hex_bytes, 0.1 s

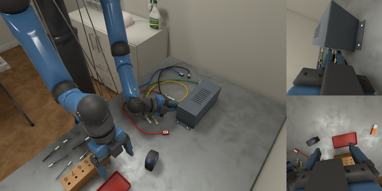R -109 564 262, 14 98 -17, -69 -2 -72, 94. L 129 700 608, 87 39 29, -30 90 -32, 17. Base. Camera 1553, -3 71 70, 100 5 0

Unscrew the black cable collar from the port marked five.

8008008008008008000007FB80280166080372ED9D800800800
